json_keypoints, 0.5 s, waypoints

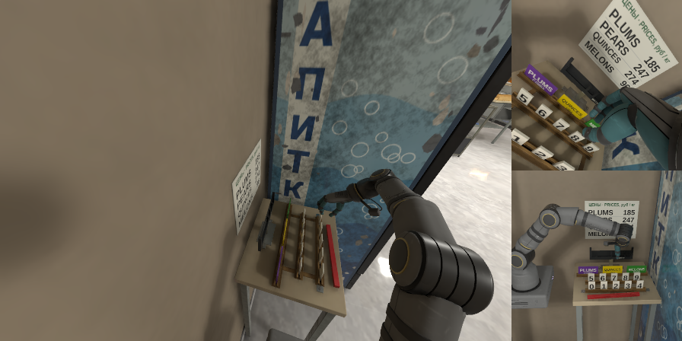R 522 51 212, 0 11 -99, 8 99 11, 19, tips 13 24 105, 18 55 105, 3 55 105. Base. Camera 25 184 709, 79 23 -57, 28 -96 0
{"arm": {"points": [521.8, 38.2, 331.5, 520.8, 31.9, 210.1, 523.8, 70.4, 214.2], "thumb": [12.8, 23.6, 104.7], "index": [17.7, 55.2, 105.4], "middle": [3.5, 54.8, 105.4]}, "base": [0.0, 0.0, 0.000]}

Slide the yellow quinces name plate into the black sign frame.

{"arm": {"points": [520.9, 175.9, 234.9, 520.9, 164.0, 114.0, 520.8, 202.5, 116.4], "thumb": [12.7, 23.5, 104.7], "index": [17.7, 54.6, 105.7], "middle": [3.5, 55.0, 105.5]}}
